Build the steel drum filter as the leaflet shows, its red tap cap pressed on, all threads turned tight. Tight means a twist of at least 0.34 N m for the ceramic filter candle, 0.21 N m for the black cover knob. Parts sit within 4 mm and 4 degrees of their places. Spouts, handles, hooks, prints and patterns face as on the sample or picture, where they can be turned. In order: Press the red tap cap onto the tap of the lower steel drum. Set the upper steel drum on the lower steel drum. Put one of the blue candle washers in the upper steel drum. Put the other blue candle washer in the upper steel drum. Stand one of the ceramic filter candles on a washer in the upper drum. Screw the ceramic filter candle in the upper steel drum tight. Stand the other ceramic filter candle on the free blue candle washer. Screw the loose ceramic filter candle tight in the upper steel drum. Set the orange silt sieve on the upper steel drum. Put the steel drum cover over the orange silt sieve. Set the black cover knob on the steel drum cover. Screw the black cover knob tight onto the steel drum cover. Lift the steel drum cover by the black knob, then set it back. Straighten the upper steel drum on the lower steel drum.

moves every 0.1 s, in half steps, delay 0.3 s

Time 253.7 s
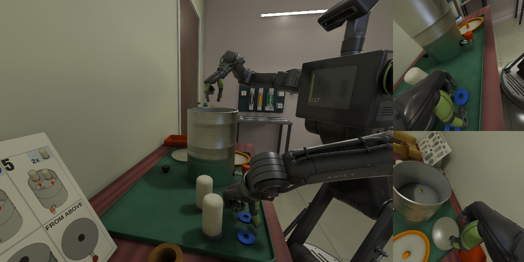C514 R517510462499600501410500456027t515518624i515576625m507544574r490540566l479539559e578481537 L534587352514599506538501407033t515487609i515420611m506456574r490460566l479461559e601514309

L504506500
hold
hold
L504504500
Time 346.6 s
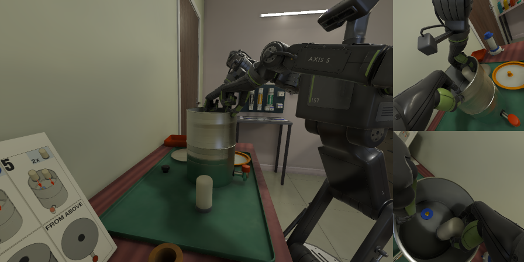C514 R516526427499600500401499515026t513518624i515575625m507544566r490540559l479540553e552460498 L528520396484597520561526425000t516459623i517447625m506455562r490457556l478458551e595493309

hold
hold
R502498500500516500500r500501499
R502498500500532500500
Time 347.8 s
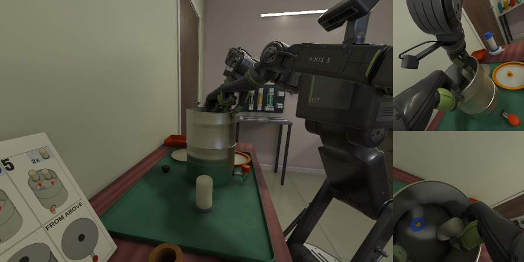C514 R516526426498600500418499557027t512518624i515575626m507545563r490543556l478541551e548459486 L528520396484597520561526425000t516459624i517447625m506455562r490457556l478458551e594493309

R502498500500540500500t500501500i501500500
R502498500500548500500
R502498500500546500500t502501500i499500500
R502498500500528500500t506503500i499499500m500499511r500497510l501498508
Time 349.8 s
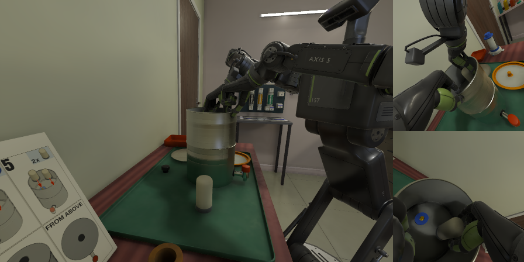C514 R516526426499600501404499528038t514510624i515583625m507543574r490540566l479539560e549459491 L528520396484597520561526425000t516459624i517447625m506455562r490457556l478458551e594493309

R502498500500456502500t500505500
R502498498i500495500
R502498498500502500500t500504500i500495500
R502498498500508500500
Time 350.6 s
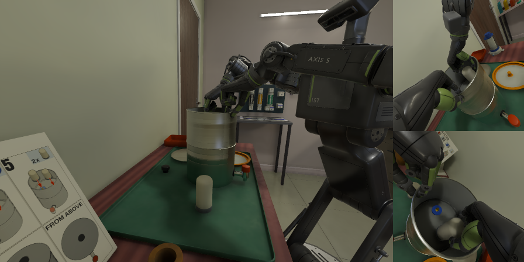C514 R516526427498600501405499469029t515516624i515577625m507543574r490540566l479539560e556464509 L528520396484597520561526425000t516459624i517447625m506455562r490457556l478458551e594493309

R502498498500530500500t503517497i501484497m500500497r500500497
Rt506519497i501484497m500500497r500500497l501501497
R502496500500502500500t507517497i501485497m500500497r500500497
Rt507516498i501486498m500500497r500500497l500500498
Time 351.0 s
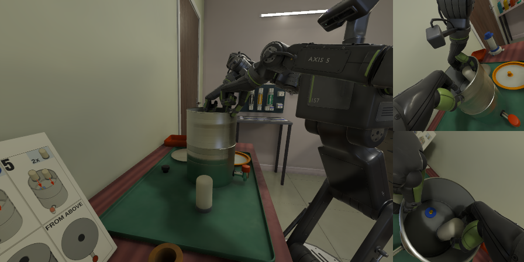C514 R516526426498600500400498500027t511517624i516574625m507543572r490540564l479539558e553462502 L528520396484597520561526425000t516459624i517447625m506455562r490457556l478458551e594493309

R502498500500504500500t507518497i501486497m500500497r500500497l500500498
R502498500500518500500t507522496i501481496m500500497l500500498
R502498498500532500500i501482496m500500497r500501497l500501498
R502498498500540500500t508521496m500500497l500501498
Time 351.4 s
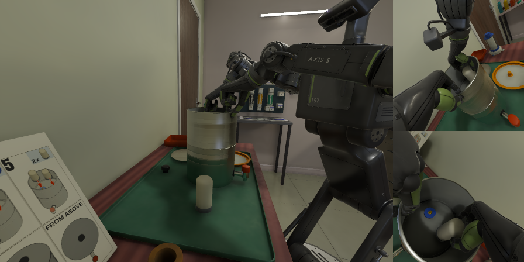C514 R516526426499600500400499501027t512517624i516574625m507544568r490540560l479540555e552461501 L528520396484597520561526425000t516459624i517447625m506455562r490457556l478458551e594493309

R502498498500538500500t509520497i502484497m500501498l500501498
R502498500500524500500t510519497i501485497m500501498r499501499
Rt511518497i500487497l500501499
Rt512517498m500501499r499501499
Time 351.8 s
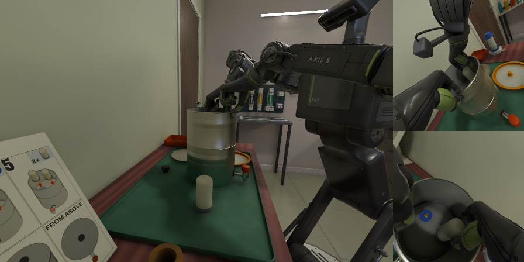C514 R516526426499600500403499523027t510517624i515573625m507544564r491541557l479541552e551460496 L528520396484597520561526425000t515458624i517447625m506455562r490457556l478458551e594493309

Rt512516498i500489498r500502499
R500498500500504500500t513516498
R500498500500512500500t513516498i500490498 Lt504472486
R500498500500518500500
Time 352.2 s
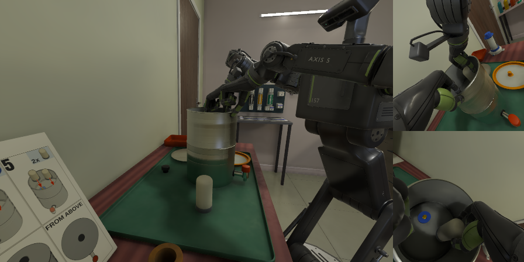C514 R516526426499600500405499530028t510516624i515573625m507545563r490542556l478542551e550460493 L528520396484597520561526425000t515458624i517447625m506455562r490457556l478458551e594493309

R500498500500522500500
R500498498500522500500e495492474
R500498498500516502500
hold
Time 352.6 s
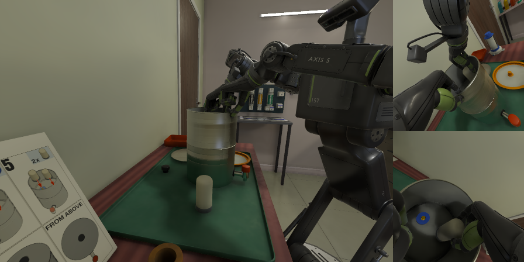C514 R516526426499600500407499537028t510516624i516573625m507545562r490543556l478542551e549460492 L528520395484597520561526425000t515458624i517447625m506455562r490457556l478458551e594493309

hold
R502498500500512500500
R500498500500520500500
R500498498500524500500
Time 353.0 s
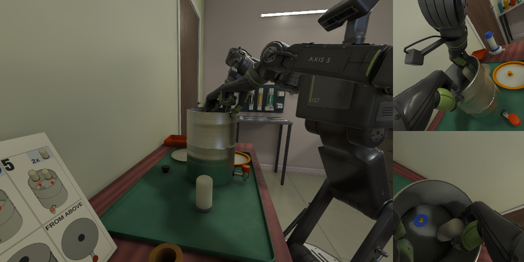C514 R516526426498600500410498544028t509516624i516573625m507545562r490543556l478542551e549459489 L528520395484597520561526425000t515458624i517447625m506455562r490457556l478458551e595493309

R500498498500524500500
hold
hold
Lt505472486
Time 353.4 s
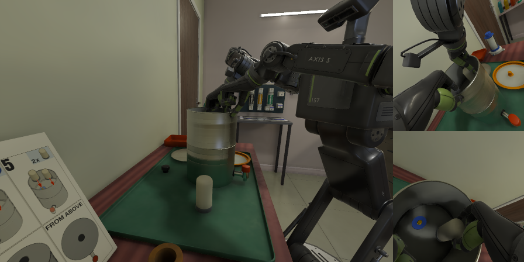C514 R516526426499600500416499554027t507517624i516573625m507545562r490543556l478542551e548459487 L528520395484597520561526425000t515458624i517447625m506455562r490457556l478458551e595493309

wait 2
R500496500500502500500
R500496500500498500500
R500498500500492500500
R500496500498488500500t515514498i499491498
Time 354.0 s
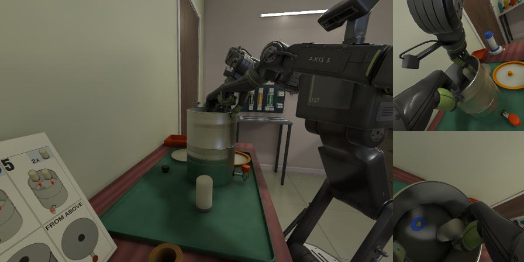C514 R516526426499600501418499557027t506517624i516573625m507545562r490543556l478542551e548459485 L528520395484597520561526425000t515458624i517447625m506455562r490457556l478458551e595493309

R500496500498490500500
R500498500500494502500t511511499i500493499
Rt503504500i500497500
Rt499499500i501501500
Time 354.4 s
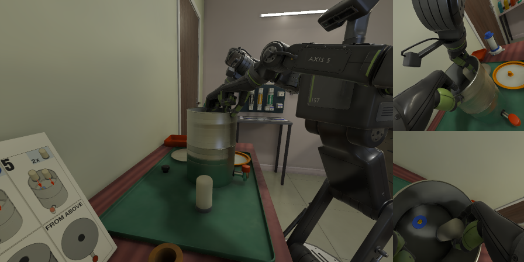C514 R516526426499600500413499550027t508517624i515573625m507545562r490543556l478542551e548459487 L528520395484597520561526425000t515459624i517447625m506455562r490457556l478458551e595493309

Rt499497500i500503500
Rt500495500i500505500
R502498500t505492500i499510500m500499505r500498504l501498502
Rt507494501m500498507r500499503l500499503
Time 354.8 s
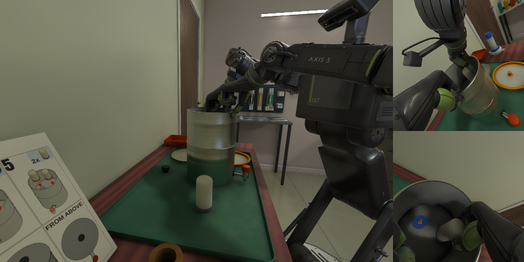C514 R516526426498600500412498548030t506515624i516574625m507545562r490543556l478542551e549459488 L528520395484597520561526425000t516459624i517447625m506455562r490457556l478458551e594493309

Rt506498501m500499508r500498507l501498506
Rt504501500i500501500m500500506r500500504l500499504
Rm500500505r500500504
Rr500500502l500500502
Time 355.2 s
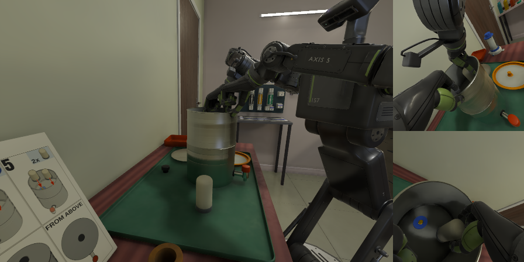C514 R516526426498600500413498549041t512508624i515584625m507544568r490542559l478541553e549459488 L528520396484597520561526425000t516459624i517447625m506455562r490457556l478458551e594493309

Rr500500502
Rr500500502
R502496500l500500501
Rr500499501
Rr500499501l501500501
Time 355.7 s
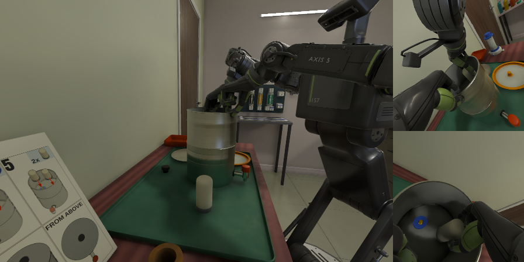C514 R516526426498600501413498549039t515509624i515584625m507543574r490541564l478539558e549459488 L528520396484597520561526425000t516459624i517447625m506455562r490457556l478458551e594493309

R502496500
R502482500
R502464500
R502438502
R502422502e518464506
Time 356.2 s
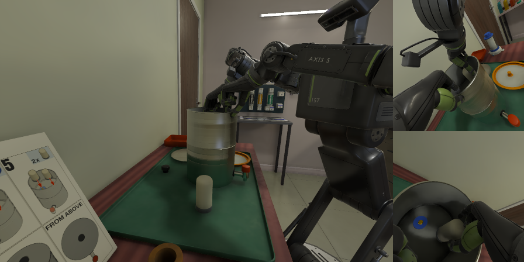C514 R516526426498600501413498549039t515509624i515584625m507543574r490540566l479539559e549459488 L528520396484597520561526425000t516459624i517447625m506455562r490457556l478458551e594493309

R504432500
R504454498
R502476500
hold
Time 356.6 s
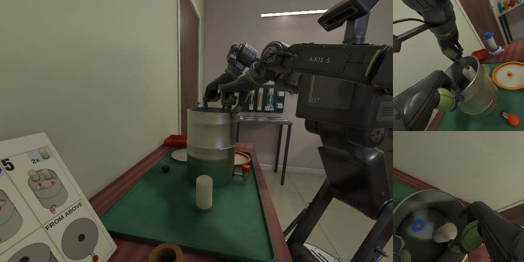C514 R516514426498600500413498549039t515509624i515584625m507543574r490540566l479539559e551454489 L528520396484597520561526425000t516459624i517447625m506455562r490457556l478458551e594493309

hold
hold
Rt500499501i500501500m500500501
Rt500495501i502507501m499501512
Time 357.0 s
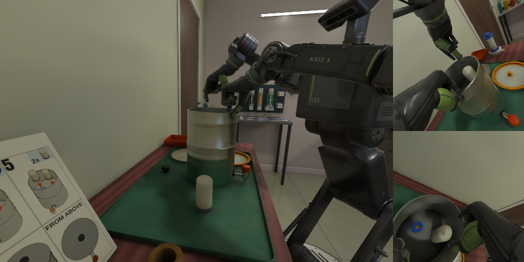C514 R516508426498600501413498549039t515509624i515584625m507543574r490540566l479539559e553451489 L528520396484597520561526425000t516459624i517447625m506455562r490457556l478458551e594493309

Rt500487501i505514501m498514535
Rt500482499i506515500m499537546
Rt501484498i507514498m501557537
Ri504508498m502543518
Rm501527502
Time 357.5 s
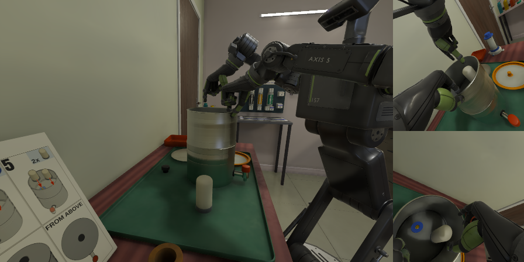C514 R516508426498600501413498549056t515500625i518595626m505548599r490540566l479539559e553451489 L528520396484597520561526425000t516459624i517447625m506455562r490457556l478458551e594493309

Rm500512499
hold
R502498502500496500500t500511501i500488501m500489500 Lt502485494i503518492
R504496502500492500500m500489500 Lt500501500i500501500
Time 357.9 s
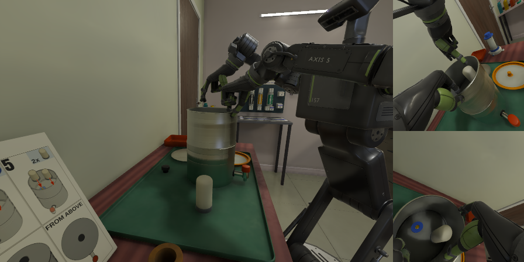C514 R516508426498600501413498549096t515488623i523605624m506601626r490540566l479539559e553451489 L528520396484597520561526425000t516459624i517447625m506455562r490457556l478458551e594493309

R506494504498484502500t499515501i500488500m500489500 Lt500502500i500498500
R508492506498474506500t499512500i500490500m500489500 Lt500504500i499496499
R510490510498468508500t500513500i500489500m500489500 L502500500t500511500i499490499m500500502r500501502l500501501
R512488512498464506500t500512500i500489500m500488500 Lt499515500i498487499m500501507r500500504l501503503
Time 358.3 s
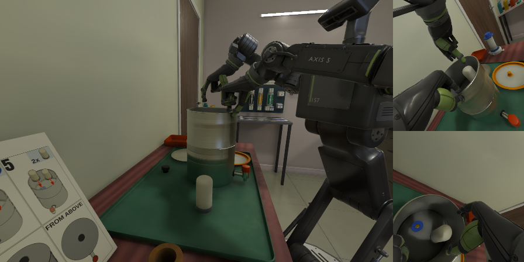C514 R516508426498600500411498545081t516498624i523594626m506595626r490540566l479539559e553451490 L528520396484597520561526425000t516460624i517445626m506455562r490457556l478458551e594493309

R512488512498462506500t500511500i500489500m500488500e519508550 Lt499511500i498491500m500501505r500501504l501502505
R512488510498462508500t500510500i500488500m500488500 Lt499505501i499496501m500501507r500503504l500501503
R512490510498462508500t500509500i500488500m500488500 L502496500i500500501m500500505r500503504l500500502
R512492510498464506500t500509500i500494500m500494500 L502496500m500500505r500501504l500500502
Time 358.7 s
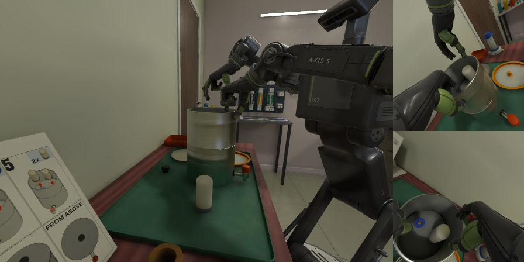C514 R518506428494600498402495521053t515513625i523581626m506582626r490540566l479539559e555453499 L528520396484597520561525425011t516472624i516434624m506456567r490457559l479460553e595494309

R512494510498464506500t500503500i500496500m500496500 L502488500r500499503
R510496510498462508500t500503500 L504474500m500500502r500500502
R510500510498462508500t500504499i500496499m500496499 L496456490500496500500t500511500i500489500r500500502l500500502e498472500
R512500510498462508500t500501500i500499500m500499500 L483440474498490498500t500518500i500482500
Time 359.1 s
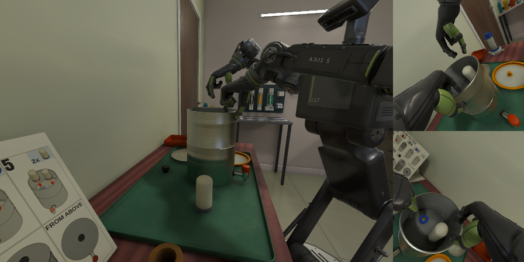C514 R520504431489599495401489494030t515524625i523569626m506569626r490540566l479539559e560456510 L528520396484597520561525425015t515474625i515432625m507457573r490460564l478461556e594493309

R512500510498462506500t500501500e527528543 L469450451496480494500
R510502510498462506500m500501500e529526541 L454480431496468490500t500509499i500492500l501500501
R510506510498462508500 L448520425496462488500
R510508508498462508500 L454556433494460488500
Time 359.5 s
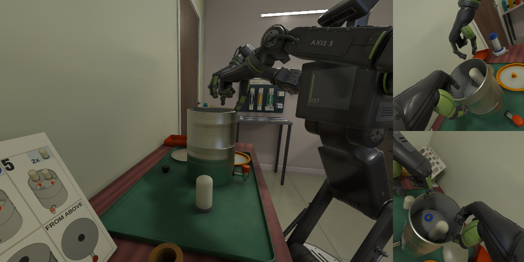C514 R521505433486599490407483466025t515526624i523566625m506567625r490540566l479539559e565463521 L525510392484597518565524428033t515486625i515419626m507457574r490460566l478461559e594488309

R510508508498464506500 L463580445494460488500
R512508510498462506500 L469592455494460490500
R512508510500462506500 L473596463494462490500e490524510
R510508510500466506500 L477596467494464490500
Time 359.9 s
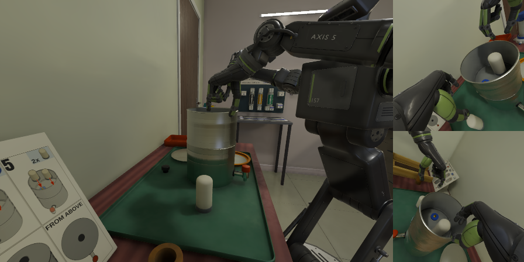C514 R523507435484598485422478441026t515526624i523567626m506567625r490540566l479539559e571469529 L515517377489599510584514448041t515491624i515415626m507457574r490460566l479461559e595486309

R508506508498472506500 L477594467494466492500
R506504504498480504500 L479594469494466492500
R504502500500488502500 L483576472496472492500
L489554480496480494500
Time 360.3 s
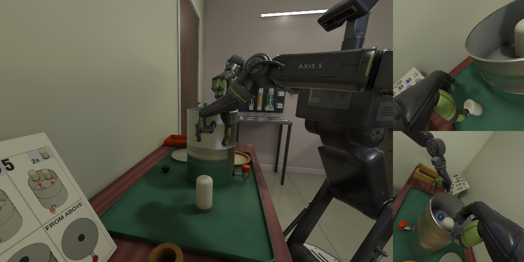C514 R525509437485597481441475423026t515526624i523567626m506567625r490540566l479539559e576475534 L509538369496600504596505474041t515492624i515415626m507457574r490460566l479461559e593492310

L494528488498488498500
L500510496
hold
hold
